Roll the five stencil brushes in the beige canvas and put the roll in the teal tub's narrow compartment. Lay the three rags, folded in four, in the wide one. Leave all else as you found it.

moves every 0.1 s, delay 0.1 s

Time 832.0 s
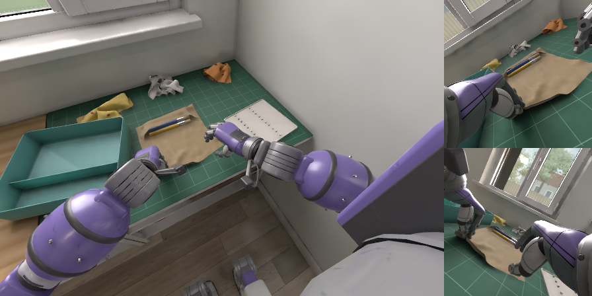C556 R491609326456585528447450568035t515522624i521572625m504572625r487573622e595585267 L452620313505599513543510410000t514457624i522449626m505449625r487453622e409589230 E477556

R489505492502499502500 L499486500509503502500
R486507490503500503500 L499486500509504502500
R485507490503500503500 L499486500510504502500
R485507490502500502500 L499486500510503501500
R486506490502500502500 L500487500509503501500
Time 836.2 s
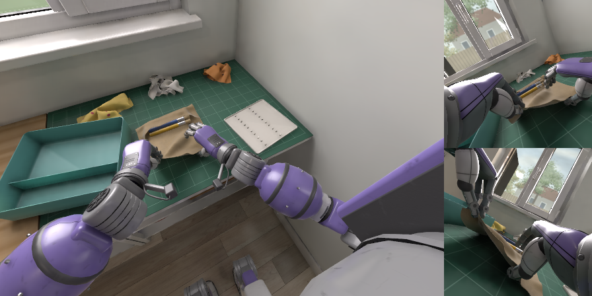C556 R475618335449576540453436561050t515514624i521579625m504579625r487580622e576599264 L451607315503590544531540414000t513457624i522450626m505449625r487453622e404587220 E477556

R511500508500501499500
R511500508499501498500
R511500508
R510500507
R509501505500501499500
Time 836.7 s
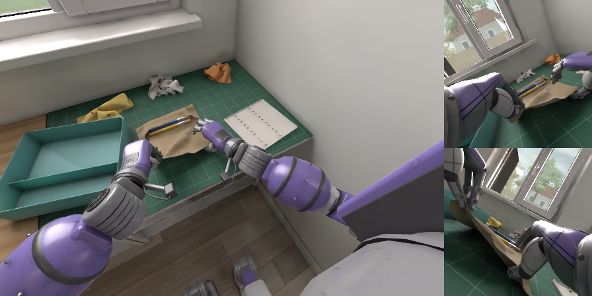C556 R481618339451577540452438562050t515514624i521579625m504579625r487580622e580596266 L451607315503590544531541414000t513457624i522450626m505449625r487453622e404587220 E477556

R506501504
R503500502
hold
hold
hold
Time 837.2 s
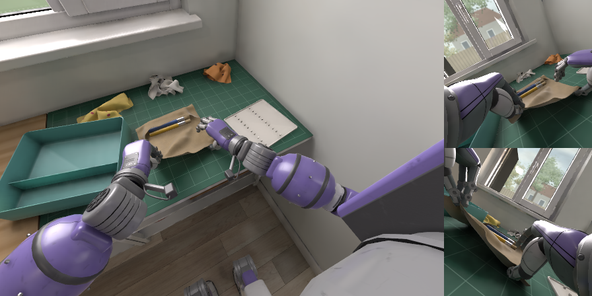C556 R483618341452578541452438562050t515514624i521579625m504579625r487580622e582595267 L451607315503590544531541414000t513457624i522450626m505449625r487453622e404587220 E477556

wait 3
R500501499499500499500t500503500i500499500m500499500r500499500
R501502498t500506500i500495500m500495500r500495500
R502502498
R502502498499500499500t500505500i500495500m500495500r500494500
R501502499t500504500i500495500m500495500r500494500
R501502499t499504500i500495500m500495500r500494500
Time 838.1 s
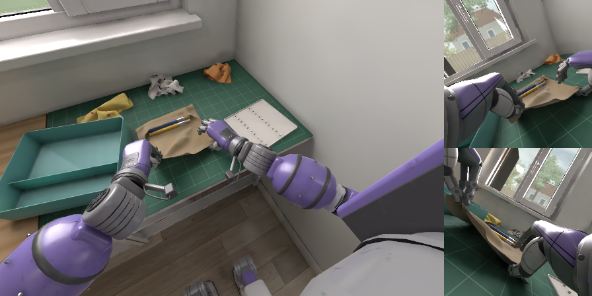C556 R484619340454579540451440563039t516520624i521574625m504574625r487574622e583594267 L451607315503590544531541414000t513457624i522450626m505449625r487453622e404587220 E477556

R501502498499500500500t499504500i500495500m500495500r500494500
R501502498499500499500t500504500i500495500m500495500r500494500
R502502498499500499500t500504500i500495500m500495500r500494500
R502502498t500505500i500495500m500495500r500494500
R502502498499500499500t500505500i500495500m500495500r500494500
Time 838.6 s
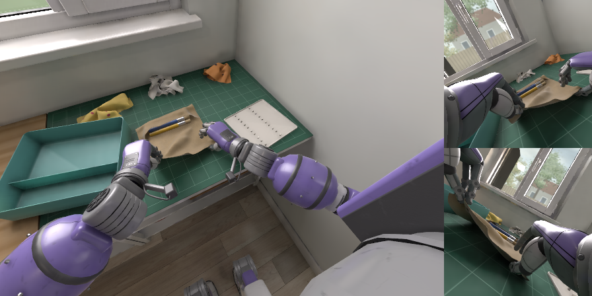C556 R485620339454580539450441564026t515526625i521566626m504566625r487565622e583594267 L451607315503590544531541414000t513457624i522450626m505449625r487453622e404587220 E477556

R501502498t500505500i500494500m500495500r500494500
R501502499t500505500i500494500m500495500r500494499
R501502499499500500500t500505500i500494500m500495500r500494499
R502502498t500505500i500494500m500495500r500494500
R502502498499500499500t500505500i500494500m500495500r500495500
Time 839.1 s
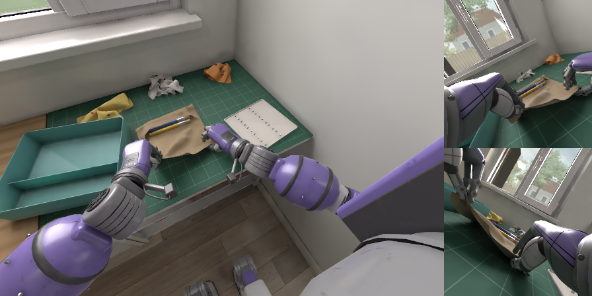C556 R485622338455581537450442565010t515533625i521558626m504558625r487555621e584594267 L451607315503590544531541414000t513457624i522450626m505449625r487453622e404587220 E477556

R502502498t500505500i500494500m500495500r500495500
R501501498499500499500t500505500i500493499m500495500r500495500
Rt500505500m500495500
Rt500507500m500495500
R500501500t500506499m500499500
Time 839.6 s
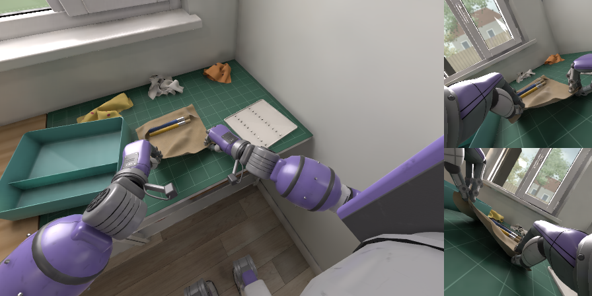C556 R486622337456582536449444565000t515538625i521551626m504551625r487548622e585593267 L451607315503590544531541414000t513457624i522450626m505449625r487453622e404587220 E477556

Rt501517494i499489496m500496498
Rt503530486i498482492m501492495
Rt504538480i497477489m501490494
Rt505536481
hold
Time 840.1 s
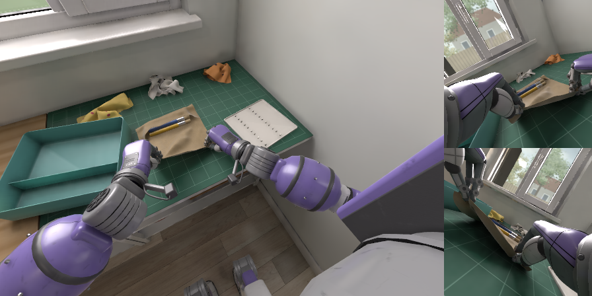C556 R486623337456582536449444565000t514542625i521549625m504549625r487547622e585593267 L451607315503590544531540414000t513457624i522450626m505449625r487453622e404587220 E477556

Rt506534482
Rt505526488i497484493m502493497
R500498501t504518493i498489495m502495498 L499500501
R499495503499500499500t504517494i498490496m502496498 L499498502501500501500
R497490505497500498500 L497497503
R495484508496501497500 L496495505502499502500
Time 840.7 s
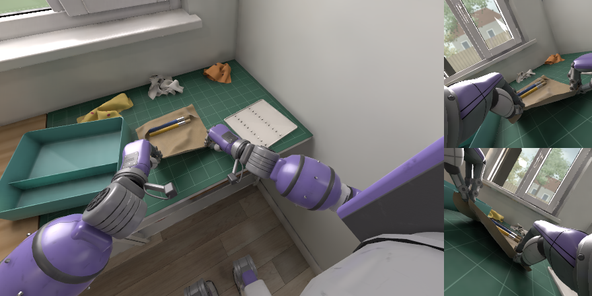C556 R486622338457583536449445566000t513542624i521549625m503549625r487547622e585593268 L451607315503590544531541414000t513457624i522450626m505449625r487453622e404587220 E477556

R494481509495501496500 L495494507503498502500e498498506
R493479511494501495500 L495492509e498497508
R492480512495500496500 L493491510501499501500
R491479514496500497500 L492488512499499500500
R491481515497500498500 L492487514498500499500
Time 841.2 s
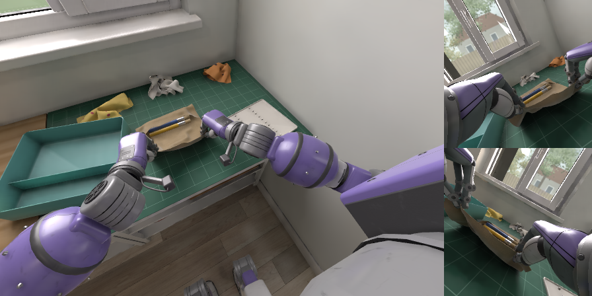C556 R483612343463588529446454571000t513543625i522549625m504550626r487547622e583588281 L448603319499588547532545416000t513457624i522450626m505449625r487453622e403586223 E477556

R490480517497500498500 L491485516497500499500
R490481517497500498500 L490485517497500499500
R490483517498500498500e487490523 L490486518497500499500
R490485517498500498500 L489486519498500499500
R490487518497500498500 L488486520497500499500
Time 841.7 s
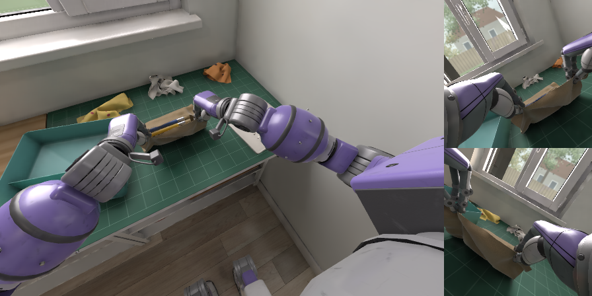C556 R478603351466591524445460573000t513543624i522549625m504550626r487547622e577584294 L444596327501591542533540414000t513457624i522450626m505449625r487453622e402582231 E477556

R489488518497500499500 L487487521497500499500e495487518
R489489518498500498500 L487488522497500499500e496486518
R490489517498500498500 L487488522498500499500
R490490517498500498500 L488488521498500499500
R490493517497500498500 L489492520497500499500
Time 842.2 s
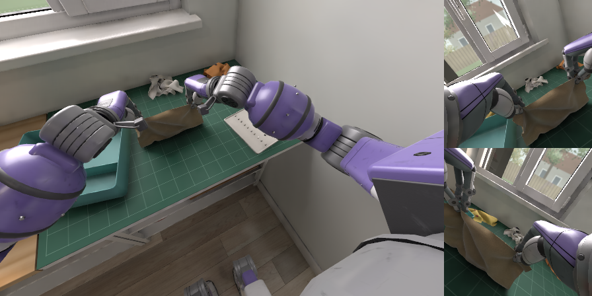C556 R473597360470593520443465575000t513543624i522549625m504550626r487547622e568580303 L437589338502593538534535412000t513457624i522450626m505449625r487453622e400576241 E477556

R490495517 L488495520497500499500
R490497517498500499500 L488497521498500499500
R490499517498500499500 L488498520498500499500
R490499517498500498500 L488499520498500499500
R491500517 L488500520498500499500
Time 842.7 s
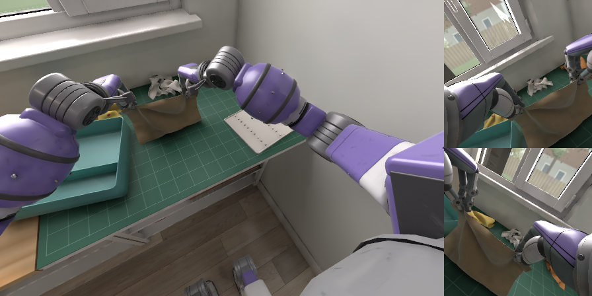C556 R468594369472595516442470576000t513543624i522549625m504550626r487547622e560576309 L431587349504594533534530411000t513457624i522450626m505449625r487453622e401572248 E477556

R490500516498500499500 L489501520498500499500
R491501515498500499500 L489502518498500499500e502491512
R492501514 L490502517
R493503512499501499500 L491504515499500500500
R493504511499501499500 L492505514499500500500
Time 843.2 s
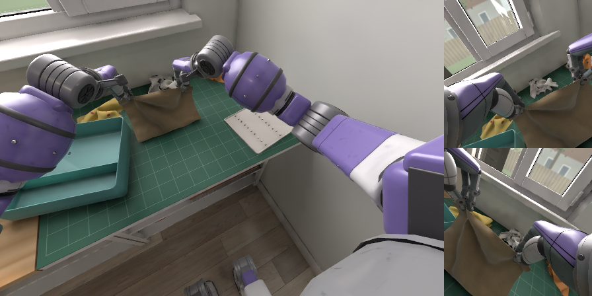C556 R463595377474596513442474577000t513543624i522549625m504550626r487547622e552573313 L426587358506595529534526410000t513456624i522450626m505449625r487453622e403568254 E477556

R494505511499500499500 L492506513
R494505510 L492506513499500500500
R494504511499500499500 L493506513499500499500
R494505510 L494505512499500499500
R496504508 L494504509
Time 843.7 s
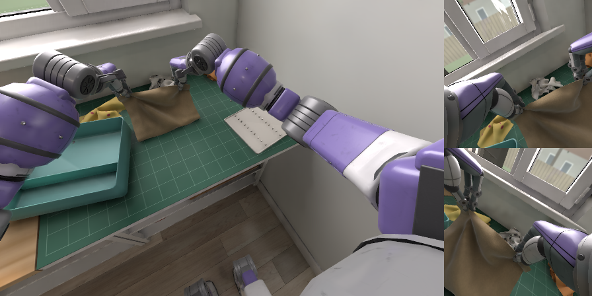C556 R460597382476596511441477578000t513543624i522549625m504550626r487547622e545571315 L422590365507596527534523409000t513456624i522449626m505448625r487453622e406566259 E477556

R497503505 L496502506
L498501503
L499501501
hold
R500500500
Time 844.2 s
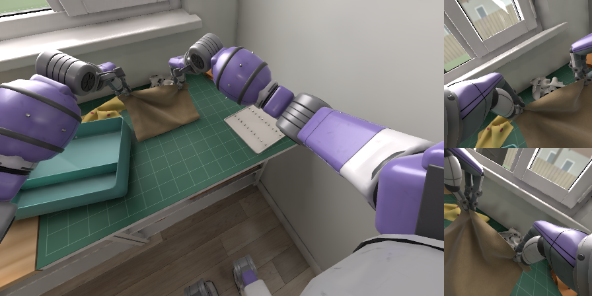C556 R459598385476597511441477578000t513543624i522549625m504550626r487547622e543570316 L420592368507596527535523409000t513456624i522449626m505448625r487453622e407565261 E477556

hold
hold
R499500502 L499500502
R497500504499500499500 L498501504499500500500
R496499506 L497501505
R495499508 L497502506
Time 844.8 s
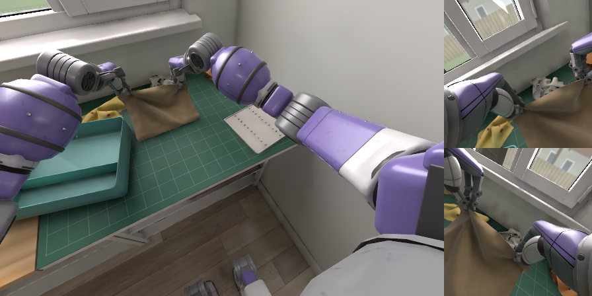C556 R458598386477597510441478578000t513543624i522549625m504550626r487547622e542569316 L420592369507596526535523409000t513456624i522449626m505448625r487453622e407565262 E477556

R495500508 L496502507
R496500508 L496501507
R495499508 L496501506499500500500
R495499508499500499500 L497501506
R496500506 L497502505
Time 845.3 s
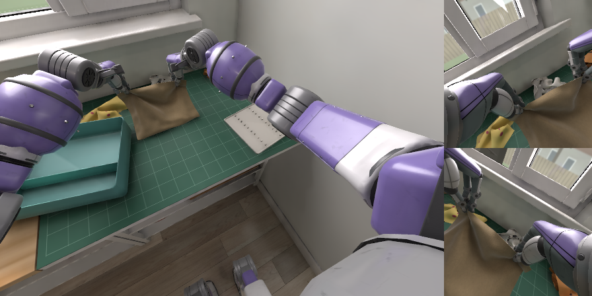C556 R456598390477597510441478578000t513543624i522549625m504550626r487547622e537567317 L418593372507596525535522409000t513456624i522449626m505448625r487453622e409563264 E477556

R498500504 L498501503
hold
hold
hold
hold
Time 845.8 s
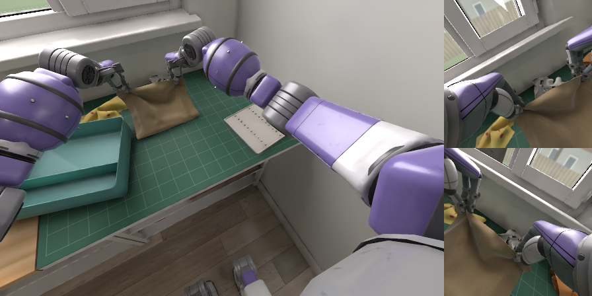C556 R455598392478597509441479578000t513543624i522550625m504550626r487547622e534565318 L417593374507597525535521409000t513456624i522449626m505448625r487453622e410563265 E477556

hold
R499502501 L499503502
R499505502 L499506503
R498509503 L498511504499500499500
R497512504 L497514505
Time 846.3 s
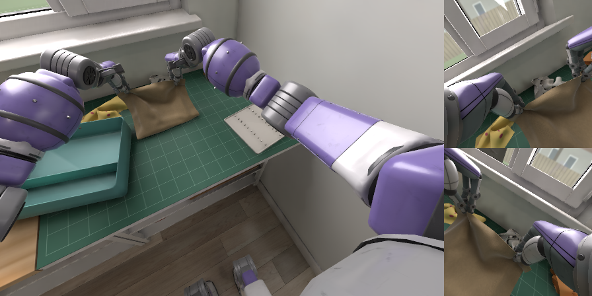C556 R454599392478597509441480578000t513543624i522550625m504550626r487547622e534565318 L417594374507597525535521409000t513456624i522449626m505448625r487453622e410563266 E477556

R497513505 L496516507
R497512505499500500500 L497515507
R497513505 L496515506
R497513505 L497515505499500500500
R498513503500500499500 L497516504
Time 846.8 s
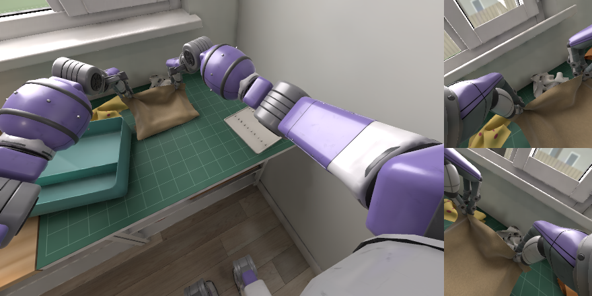C556 R453605394478597508441480578000t513543624i522550625m504550626r487547622e529564317 L415602377508597524535520408000t513456624i522449626m505448625r487453622e414563268 E477556

R499514502 L498517503
R500514501 L500517502
R501515500499500499500 L500517500
R500514499 L500517500
R500514498 L500518499499499499500
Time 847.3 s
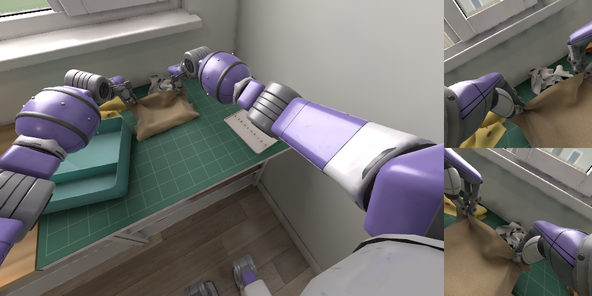C556 R453613395479598507441481578000t513543624i522550625m504550626r487547622e525564316 L414610379508597523535519408000t513456624i522449626m505448625r487453622e418565270 E477556

R501515499 L501517500
R501514499 L501516500499500500500
R500511499 L500513500
R500507500 L500509500
R500503500 L500505499
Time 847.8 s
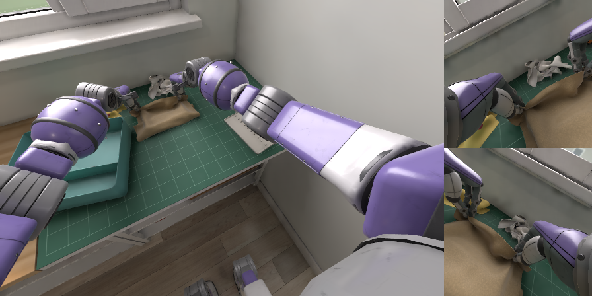C556 R453620395479598507440482578000t513543624i522550625m504550626r487547622e523565315 L414619378508597522535517408000t514456624i522449626m505448625r487453622e421566271 E477556

hold
hold
hold
hold
Rt503512495i498491497m501496498r500502500 Lt505473486i497517492m500507496r500498500
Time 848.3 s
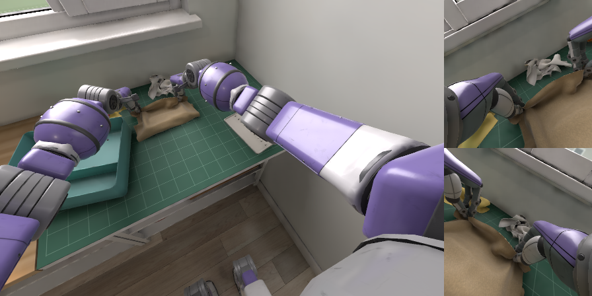C556 R453620395479598507440482578000t513543624i522550625m504550626r487547622e522565315 L414620378508597522535518408000t514456624i522449626m505448625r487453622e422566271 E477556

R500500501t502499498i499504500m500506499r500507500 L499500501t503492495i498502498m499496499r500493500
Rt502484500i499517501m500514500r499519502 Lt502514501i499485500m499489500r500483501
Rt502480500i500522500m500517499r500519500 Lt502523501i500480499m499485500r499479501
Rt502481501i499519500 Lt503525501i500480499m500484500r500486500
Rt500490500i500510499m500509500r501508499 Lt500513501i500489500m500489501r501492499
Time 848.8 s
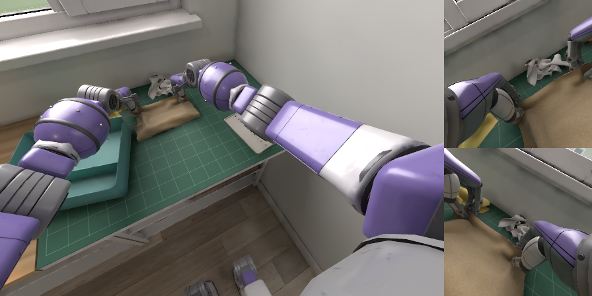C556 R453621395479598507440482578016t515531624i521562627m504563625r487563623e522565315 L414620378508597522535517408013t515466624i521438625m504438625r487438623e422566272 E477556

Rt500497500r500506500 Lt500504500i500497500r501495499
Rr500504500 Lt500499500m500499500
Li500501500
hold
hold
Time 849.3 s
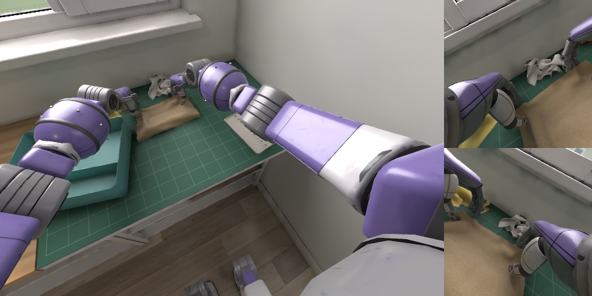C556 R453620395479598507440482578035t515522624i521572626m504572625r487572622e522565315 L414620378508597522535518408035t515478624i521428625m504428625r488428622e422566272 E477556

hold
L500499500
R499499500 L500498500
R499495501499500500500 L499495501
R499489502499500499500 L499491501
R499485502 L499486502499500499500
R499484501 L499485502
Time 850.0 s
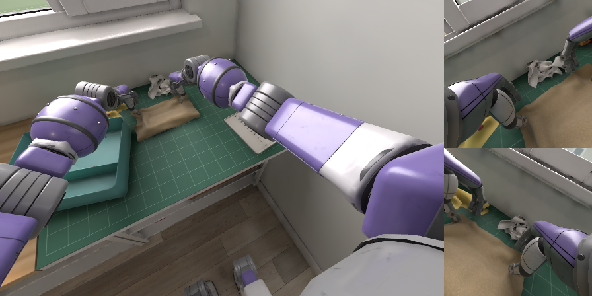C556 R453618395480598506440483578035t515522624i521572626m504572625r487572622e522564316 L414618379508597522535517408035t515478624i521428625m504428625r488428622e421566272 E477556

R499484501499501500500 L500484501e493492501
R499485500 L502486499499500500500
R499487494497501499500 L506488497498499499500
R499492486495502500500 L515493492497499497500
R498495481494503500500e514507500 L521495488497498496500
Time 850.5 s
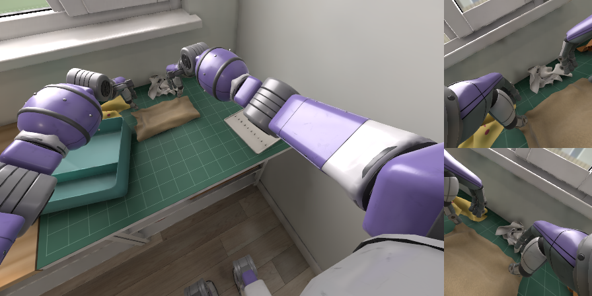C556 R452610394481598503441486580035t515522624i521572626m504572625r487572622e524562317 L416610378510598519536514408035t515478624i521428625m504428625r488428622e419563272 E477556

R498496479494503500500 L523496486496498496500
R497496479494503500500 L523495487496498496500
R498497479494503501500 L524496487496498496500
R498497484495503501500 L519497490497498497500
R500499492 L509499495
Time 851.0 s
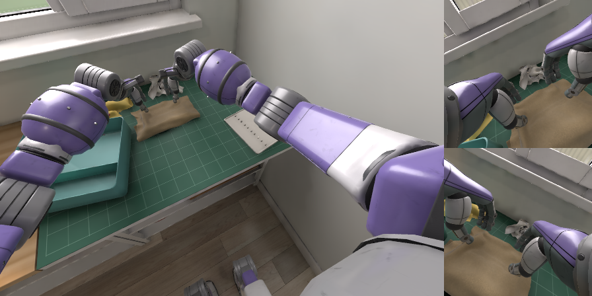C556 R451608383480598495446494584035t515522624i521572626m504572625r487572622e530567316 L428608371516598514540506409035t515478624i521428625m504428625r488428622e417567268 E477556

hold
hold
hold
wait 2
L501500500
hold
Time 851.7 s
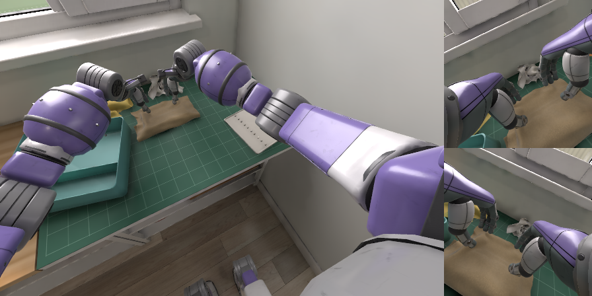C556 R451608382480598493447495585035t515522624i521572626m504572625r487572622e531567316 L429608371517598513541505409035t515478624i521428625m504428625r488428622e417567268 E477556

hold
hold
R499503501 L499503501
R499506501500499500500 L499506501
R499511502 L499511501500499500500
R499514503500499500500 L499514502
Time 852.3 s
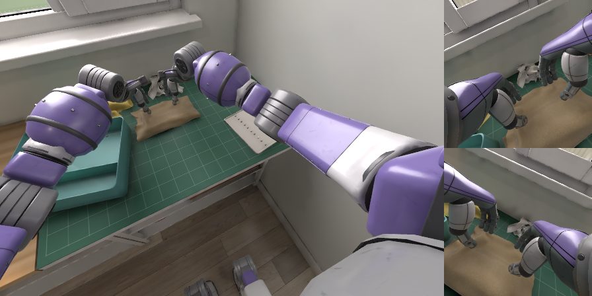C556 R450609382480598493446495584035t515522624i521572626m504572625r487572622e530567316 L429610371517598513541505409035t515478624i521428625m504428625r488428622e417567268 E477556

R498516504500499499500 L499516503500499499500
R497515504500498499500 L499515503500499499500
R498512502 L499512501499499500500
R500509501 L499509500
R500507500 L500506500
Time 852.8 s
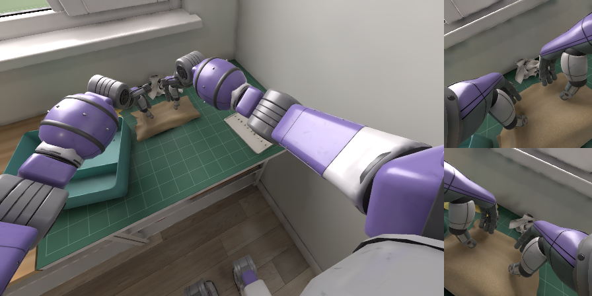C556 R450617384481598492445496583035t515522624i521572626m504572625r487572622e526567315 L429617372517598512543504410035t515478624i521428625m504428625r488428622e420569269 E477556

R500506500 L500506500
R500505500 L500505500
R500503500 L500504500
R500501500
hold
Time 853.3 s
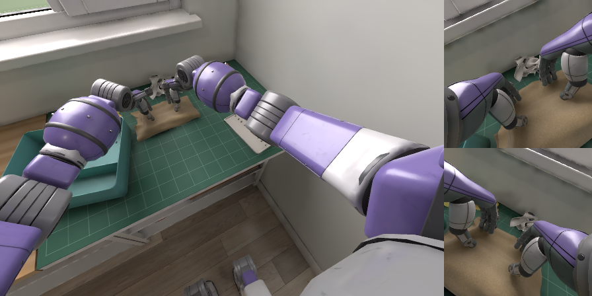C556 R450619384481598492445496583035t515522624i521572626m504572625r487572622e525568314 L429619372517598512543504410035t515478624i521428625m504428625r488428622e421570269 E477556

hold
R501501498 L501500498
R502500496 L502500496
R504500494 L504500494
R505501492 L505500492
R506501491 L505501491
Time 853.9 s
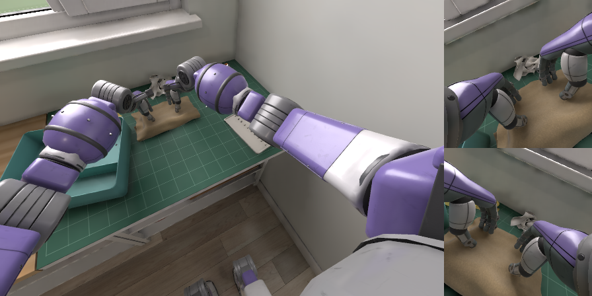C556 R451619382481598493445495583035t515522624i521572626m504572625r487572622e527569314 L430619370517598512543504410035t515478624i521428625m504428625r488428622e420571267 E477556

R506501491 L505501491
R505500490 L506500491e493503492
R505500491 L506500490
R505500491 L505501490t499501501
R506500491 L505501491t499502501
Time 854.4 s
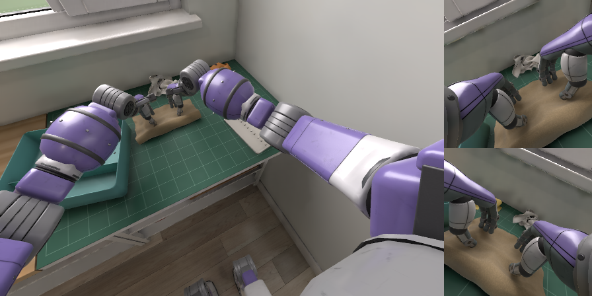C556 R453619377481598493445495583034t515522624i521572626m504572625r487572622e534573313 L433619365517598512543504410034t515477624i521428625m504428625r488428622e417573263 E477556

R506501491 L505500491
R505501491t500499500 L505501491
R505501491 L506501491
R505500490 L505501491
R505500491 L505501491
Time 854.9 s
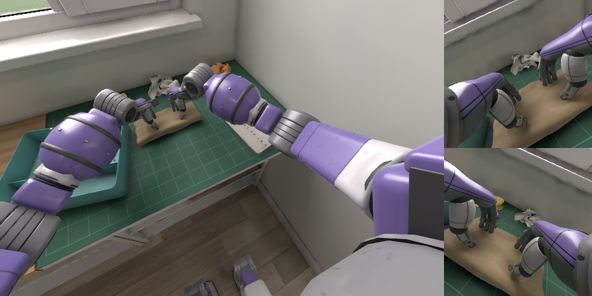C556 R456619372481598493445495583034t515522624i521572626m504572625r487572622e539577311 L435619360517598512543504410035t515478625i521428625m504428625r488428622e415576260 E477556

R506501491t500498501e511502499 L505501491
R504501493 L504501493
R503501496 L503502495
R501501498
Lt499500499
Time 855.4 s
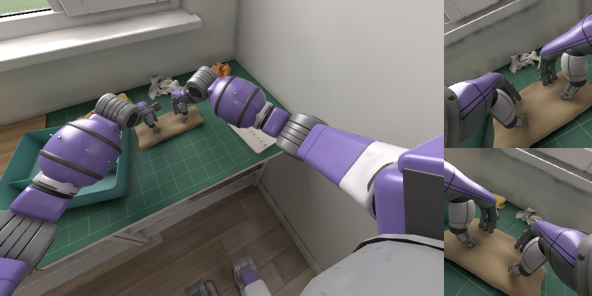C556 R458619369481598493445496583036t515521625i521572626m504572625r487572622e543578310 L437619357517598512543504410036t515479625i521428625m504428625r488428622e414577257 E477556

hold
Rt499500499
R500500500
R501500498 L501500499
R502500497 L502500497
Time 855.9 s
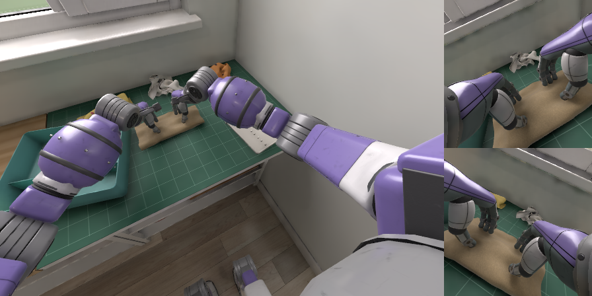C556 R458619368481598492445496583036t515521624i521572626m504572625r487572622e544578310 L437619357517598512543504410035t515479624i521428625m504428625r488428622e414578257 E477556

R503500495 L503501494
R504500492 L504501492t500500501
R505500491t500500501 L505501491
R506501491 L506501491
R506501491 L506501491t500501500
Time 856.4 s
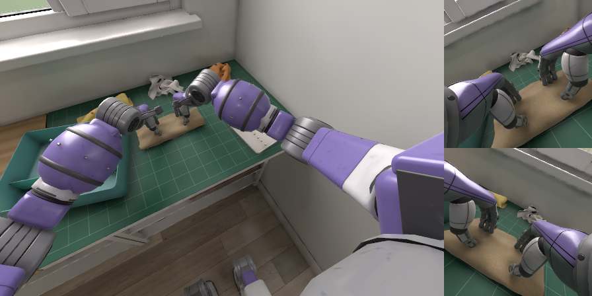C556 R460619365481598493445495583036t514521624i521572626m504572625r487572622e547579309 L439619353517598512543504410034t515477624i521428625m504428625r488428622e413579255 E477556

R506501491 L506501491t500502500
R505501491 L505502491t500503500
R505501492t500500499 L505501491
R504501493 L504502493
R503501496 L503502495
